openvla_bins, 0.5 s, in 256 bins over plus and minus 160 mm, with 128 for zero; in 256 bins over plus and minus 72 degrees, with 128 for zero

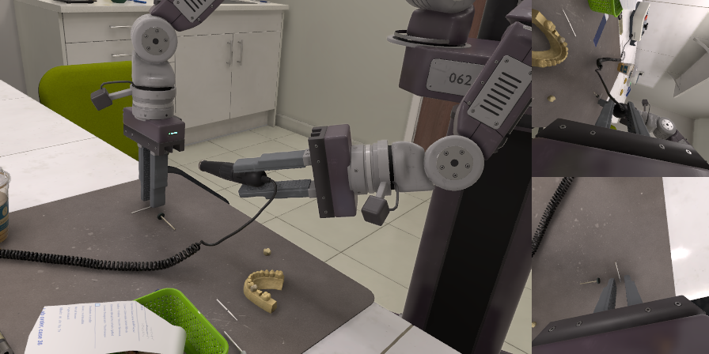R -193 32 783, -10 92 39, -69 -35 64, 20. L -26 1 626, -96 7 28, -18 -90 -39, 26. Camera 393, 7 -91 -42

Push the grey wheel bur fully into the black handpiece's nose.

136 121 113 123 184 152 45 128 128 128 128 128 128 0
